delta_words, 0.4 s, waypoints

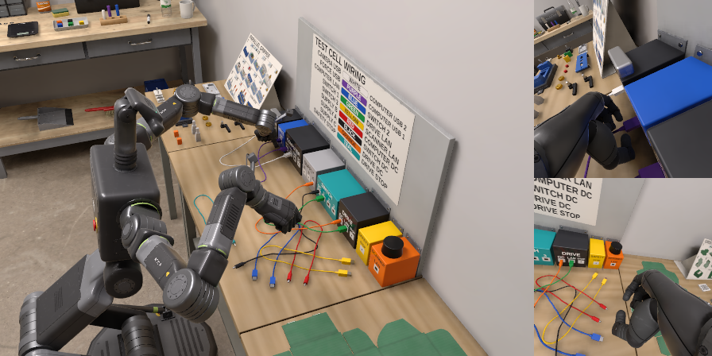R 39 941 1061, 5 97 25, 99 0 -17, 8, tips 18 30 107, 18 64 108, 7 43 74, -10 41 66, -22 39 60. L 26 1153 1805, 28 95 11, 35 0 -94, 13, tips 18 -27 107, 18 -67 108, 7 -43 74, -10 -40 66, -22 -40 59. Base. Camera 1183, 0 59 81, 100 0 0

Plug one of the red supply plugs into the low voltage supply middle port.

R right 0 tipaway 0t500500500i500500500m500500500r500500500l500500499 L left 71 up 57 near 27 close 1t500499499i500500500m500500501r500500500l500500500 B500500500
